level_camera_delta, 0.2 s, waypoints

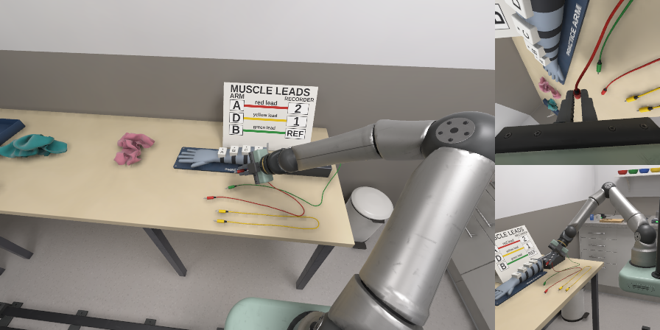R -19 595 525, -67 64 37, 21 64 -73, 11. Base. Head 6 47. Camera 717, 0 73 68, 100 0 0

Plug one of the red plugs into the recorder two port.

R525491506515500491489 B500500500
